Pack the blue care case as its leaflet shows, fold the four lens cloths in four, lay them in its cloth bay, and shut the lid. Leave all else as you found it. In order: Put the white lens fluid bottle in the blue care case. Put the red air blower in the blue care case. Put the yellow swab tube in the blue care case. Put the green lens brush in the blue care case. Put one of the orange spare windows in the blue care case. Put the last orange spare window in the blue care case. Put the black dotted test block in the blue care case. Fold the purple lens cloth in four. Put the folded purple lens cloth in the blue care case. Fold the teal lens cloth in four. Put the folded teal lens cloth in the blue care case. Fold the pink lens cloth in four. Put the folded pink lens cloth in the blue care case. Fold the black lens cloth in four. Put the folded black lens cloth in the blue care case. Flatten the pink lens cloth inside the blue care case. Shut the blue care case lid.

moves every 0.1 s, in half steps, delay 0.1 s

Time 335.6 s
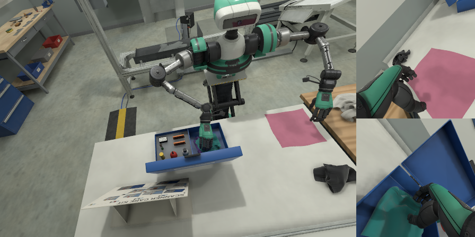C552 R513719366482594472512474404037t515521624i521574625m504573625r487573622l473574609e450644441 L666708399500600500529500596072t515497625i521410626m504410625r488409622l473411609e691646502

R500500497t500504500i500496500m500495500r500495500l500495500
Ri500496500m500495500r500495500l500495500
R500498497t500504500i500496500m500495500r500495500l500495500
R500498497t500504500i500496500m500495500r500495500l500495500
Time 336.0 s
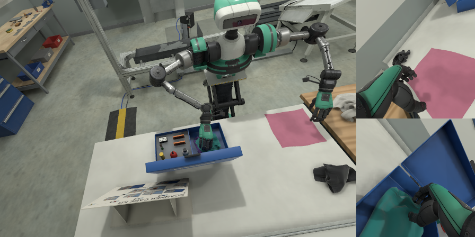C552 R513720366482594472512474404028t515525624i521569625m504567625r487567622l472568609e450644440 L666708399500600500529500596072t515497625i521410626m504410625r488409622l473411609e691646502

R500498497t500504500i500496500m500495500r500495500l500495500
R500500497t500504500i500496500m500495500r500495500l500495500
R500500497t500504500i500496500m500495500r500495500l500495500
R500498497t500504500i500496500m500495500r500494500l500495500
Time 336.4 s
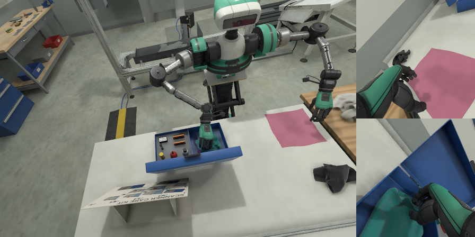C552 R513719365482594472512474404017t515530624i521564625m504561625r487561622l472562609e451644440 L666708399500600500529500596072t515497625i521410626m504410625r488409622l473411609e691646502

R500498497t500504500i500496500m500495500r500494500l500495500
R500498497t500505500i500496500m500495500r500494500l500495500
Rt500505500i500496500m500495500r500494500l500495500
Rt500505500i500495500m500495500r500494500l500495500
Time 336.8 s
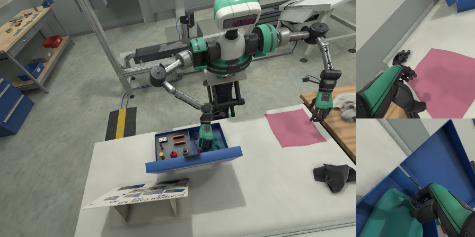C552 R513719365482594472512474404006t515535624i521559625m504554626r487554622l472555609e451644440 L666708399500600500529500596072t515497625i521410626m504410625r488409622l473411609e691646502

R500500500t500505500i500495500m500494500r500494500l501495500
Rt500505500i500495500m500494500l501496500
Rt500505500i500495500
Rt499507499i500494499
